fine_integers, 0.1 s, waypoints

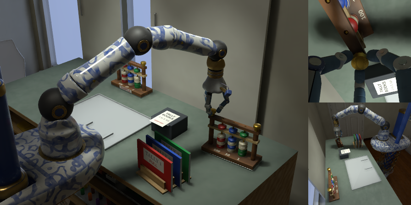R 623 -214 185, 0 1 -100, -66 75 1, 26, tips 0 -21 147, 19 10 147, -19 11 147. Base. Camera -572 -1082 1029, 62 62 -49, 70 -71 -1
62259,-21368,18472,-10984,29396,115,2649,0,-2057,14654,1867,1047,14665,-1881,1095,14691,0,0,0

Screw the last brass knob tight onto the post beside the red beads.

62229,-21333,18535,-1196,31332,96,753,0,-615,13964,17,23,13625,82,-53,13606,-5,68,0
